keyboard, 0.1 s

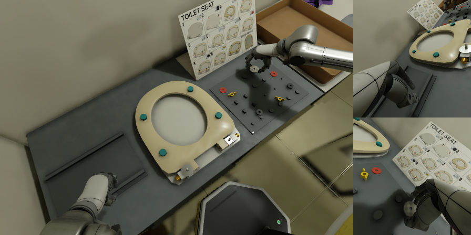R 349 671 602, 0 100 0, -81 0 59, 37, tips 14 24 134, 26 77 135, 6 77 135, -11 46 61. L -224 606 52, 0 100 0, 7 0 -100, 5, tips 16 -35 135, 17 -65 135, 7 -47 81, -11 -43 71. Base. Camera 711, -4 89 46, 100 4 0

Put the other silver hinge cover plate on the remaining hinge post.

R> a10 r6 s24 x15 L> x1
